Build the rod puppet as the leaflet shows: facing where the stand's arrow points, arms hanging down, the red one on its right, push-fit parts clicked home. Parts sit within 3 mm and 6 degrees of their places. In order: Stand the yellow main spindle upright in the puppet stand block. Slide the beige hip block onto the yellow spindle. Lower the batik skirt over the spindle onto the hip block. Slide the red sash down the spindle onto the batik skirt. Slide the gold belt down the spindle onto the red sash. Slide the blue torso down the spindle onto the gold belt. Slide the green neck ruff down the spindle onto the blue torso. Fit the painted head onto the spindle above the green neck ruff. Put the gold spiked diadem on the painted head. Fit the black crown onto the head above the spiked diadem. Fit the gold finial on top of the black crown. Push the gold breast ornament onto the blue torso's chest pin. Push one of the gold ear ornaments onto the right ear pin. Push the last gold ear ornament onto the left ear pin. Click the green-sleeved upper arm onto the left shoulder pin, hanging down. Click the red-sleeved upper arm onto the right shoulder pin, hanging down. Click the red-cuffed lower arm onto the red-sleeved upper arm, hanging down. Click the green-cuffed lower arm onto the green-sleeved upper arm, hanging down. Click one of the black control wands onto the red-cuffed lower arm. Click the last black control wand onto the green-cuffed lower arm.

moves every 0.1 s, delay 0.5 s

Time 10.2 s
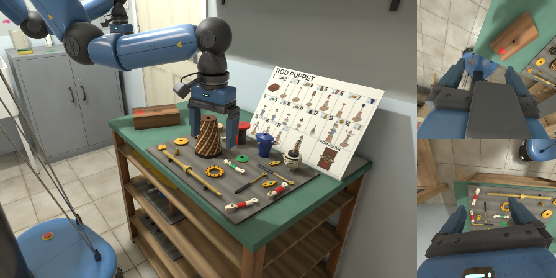C526 R503575401500600500421500561094e428523427 L412557561500600500579500439094e343522530

hold
R497504504499502501500
R492512509498506501500
R487520515497509502500
R483525521497512503500
R484524520497511503500
R487519515497509503500
R492511509
R497504503500502501500
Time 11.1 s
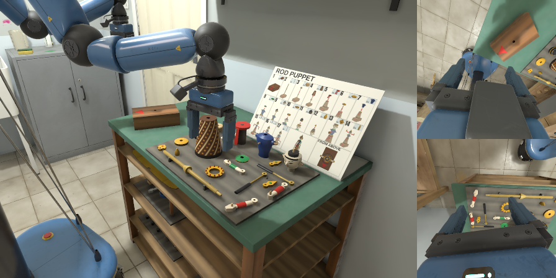C526 R501579403499600498425500566094e426525428 L412557561500600500579500439094e343522530

hold
hold
hold
B500497500
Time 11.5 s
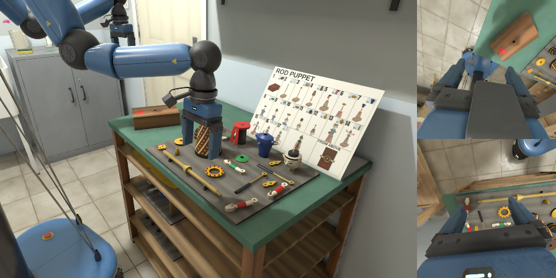C526 R495588411493600494435500576094e421528433 L412557562500600500579500439094e343522530

B499491502
B497482503
B495474504
B495467506
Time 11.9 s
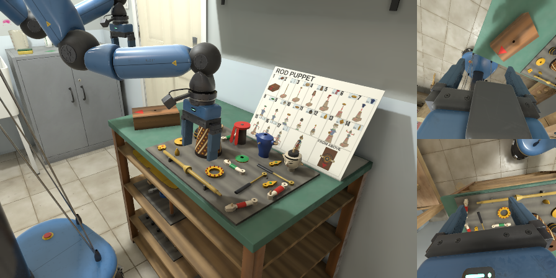C526 R494589411493600494436500577094e421528433 L412557561500600500579500439094e343522530

B494461507
B493458507
B493458507
B494459507
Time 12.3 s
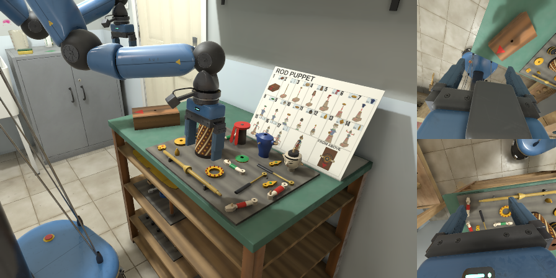C526 R498588409493600494436500576094e424528431 L415557559500600500580499440094e345522527

B494462507
B495467506
B496473504
B497481503
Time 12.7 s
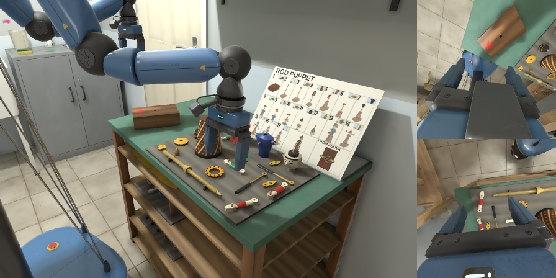C526 R512589399493600494434500575094e436528421 L426557547500600500581500441094e356522515

B498490502
hold
hold
hold
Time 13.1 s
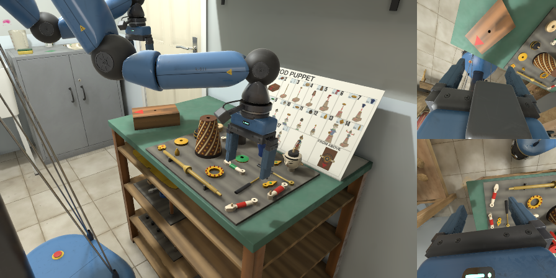C526 R525589391493600494433499574094e449528411 L436557537500600500582500443094e366522503

hold
hold
hold
R496502504499504501500 L492501493503502498500
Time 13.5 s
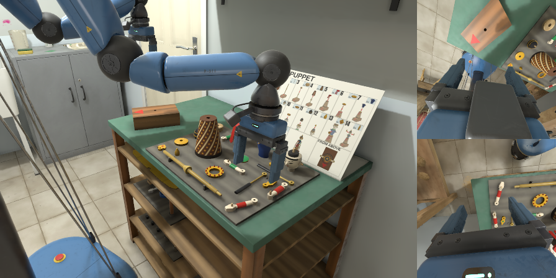C526 R528589389493600494432499573094e453528407 L438557534500600500582500443094e370522500

R490503510498509503500 L481503486506504495500
R484504515497513504500 L470504480509506493500
R481505518496515505500 L464504475512508491500
R480506519496516506500 L462505472512509490500
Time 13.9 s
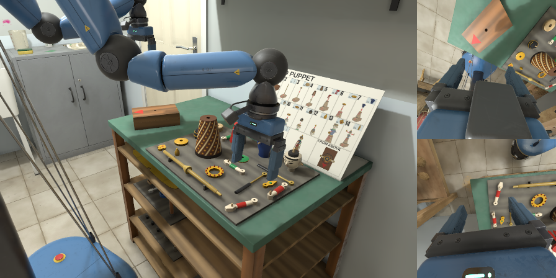C526 R527589389493600494432500573094e453528408 L437557535500600500582500443094e370522500

R481507520497517506500 L465505473511508491500
R481508520497517506500 L473503478509506493500
R481508520498517507500 L482502485506505495500
R481508522498517507500 L491501494
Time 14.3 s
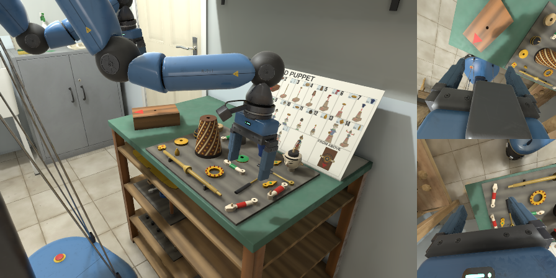C526 R523591394487599492444500583094e451529409 L428558528509599511578500438094e359529493

R481507522499517507460 L498501499
R481507522499517507460
R481507522500517507460
R481507521500517507500
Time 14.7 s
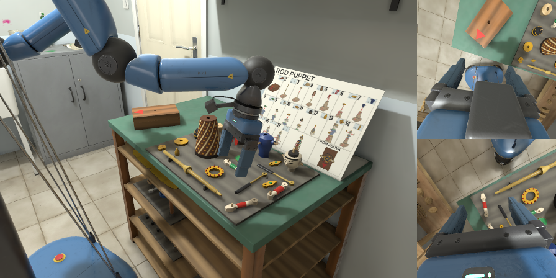C526 R514594403476597492467500595094e449530413 L414560517524594524571500429094e334537480

R481506521501518507500
R481506522501518507460 L499499500500500499500
R481507523501517507462 L500500500
R482507523502517507500 L500500500
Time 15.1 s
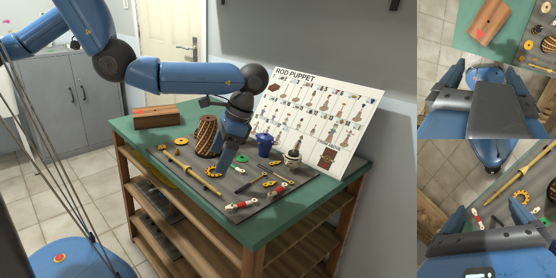C526 R505597413464593497493500600094e447531414 L413560517525594524570500428094e330537478

R482506523503517507500
R482506523503517507500
R482507522503517506500
R483507522504517506500
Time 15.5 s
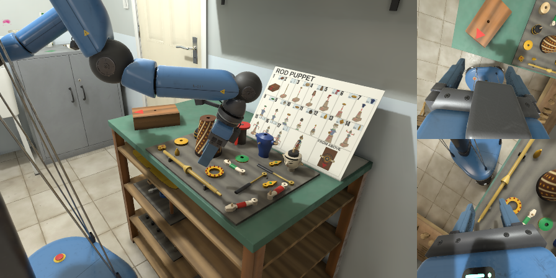C526 R498600421456590508517500598056e445532415 L413560517525594524570500428094e330537478

R483506523504517506500
R483506523505518505500
R484507523505517505500
R485508521505515505500
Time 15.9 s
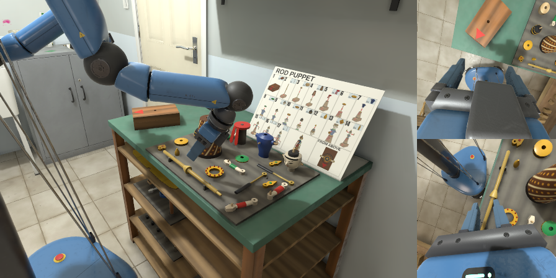C526 R489603433450583525545501589032e442533416 L413560517525594524570500428094e329537478

R486510519504513503500
R489514515503509502500
R492515511502505501500
R496509506501503500500
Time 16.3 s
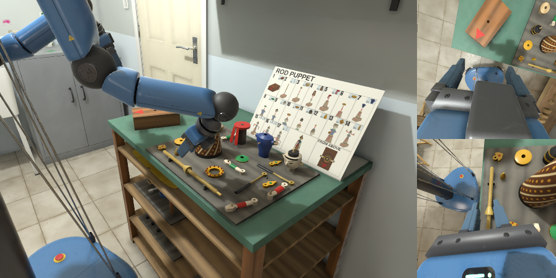C526 R482607443453577543567500574032e435535416 L413560517525594524570500428094e329537478

R498503502
R500500500500500500500
hold
hold
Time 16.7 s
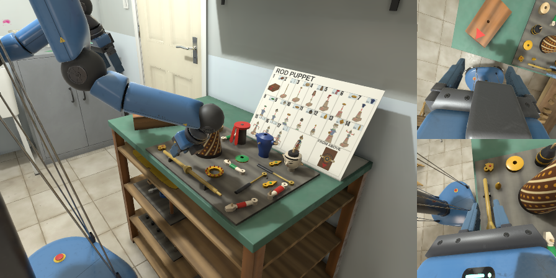C526 R476612451457572554579500562032e429536416 L413560517525594524570500428094e329537478

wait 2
R498508503
R495516506
R495516506
R497513504
R497511504
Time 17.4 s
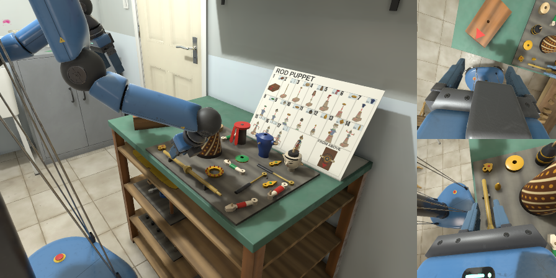C526 R475614452458572555580500560032e428536416 L413560517525594524570500428094e329537478

R497509503
R498505501
hold
hold
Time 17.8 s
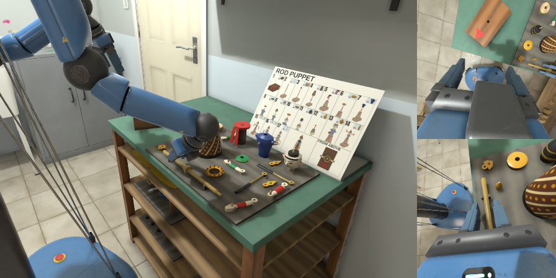C526 R474618454458572555580500561032e430536416 L413560517525594524570500428094e329537478

R500499500500499500468
hold
hold
R500500500
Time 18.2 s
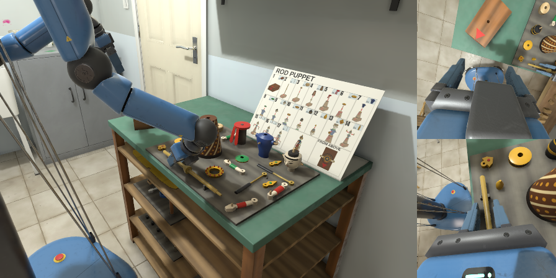C526 R473623455458572555580500561032e432536417 L413560517525594524570500428094e329537478

hold
hold
hold
hold
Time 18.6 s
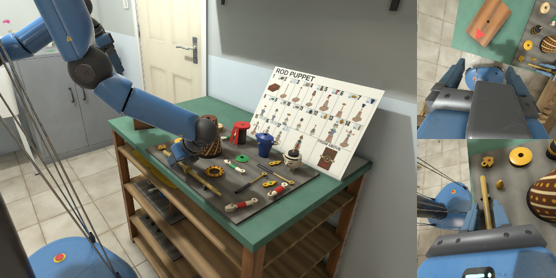C526 R473623455457572555579500561027e432536417 L413560517525594524570500428094e329537478

R500488500 L491501507500499501500
R500477501 L481502514499499501500
R497472505498499498500 L470503522498498501500
R494472511496497496500 L463503527498497502500
R490475520493493494500 L460503530498497502500
R488478528490491492500 L459504531498497502500
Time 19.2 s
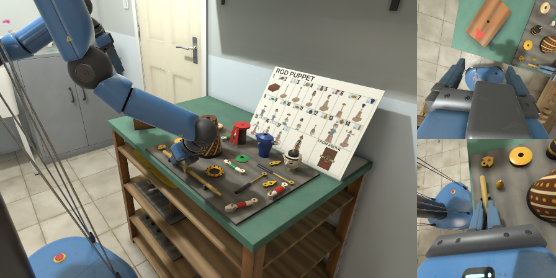C526 R473623455457572555579500561011e432536417 L413560517525594524570500428094e329537478

R487479531489490490500 L460504531499497503500
R488480530490490489500 L461504530499497503500
R488479530490490489500 L462503529498497502500
R488478531491490489500 L463503528498498502500
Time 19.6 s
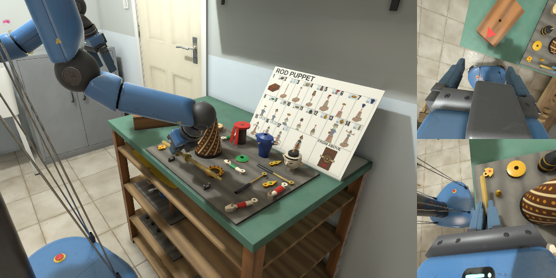C526 R472612458459575552578499563011e423537416 L401561526523595523572500430094e324538476

R488478531491490488500 L471503522499498502500
R489479531491490488500 L481502515
R490478531492490487500 L490501508500499501500
R490478531493490487500
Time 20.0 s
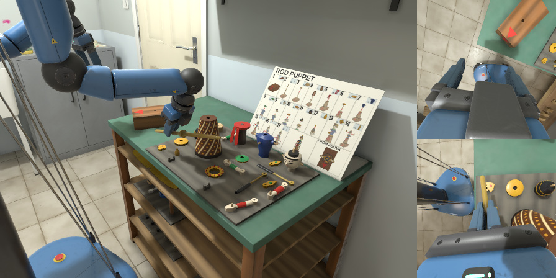C526 R467602471465588532568500574011e417538417 L384563539519596521575500433094e322538474

R490478531493490487500
R490477531493490487500
R489477532494490487500
R489477533495490486500
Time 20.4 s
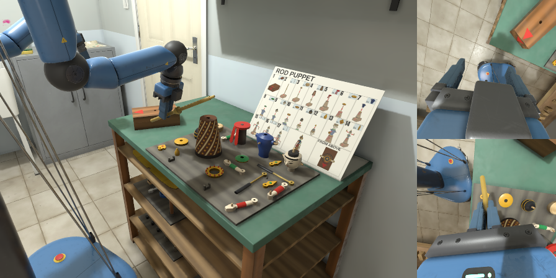C526 R462593485479597514555500583011e418537420 L371564549517597519576499435094e323538474

R490477533495490486500
R490476532495490486500
R490476533496490485500
R490476533497490485500
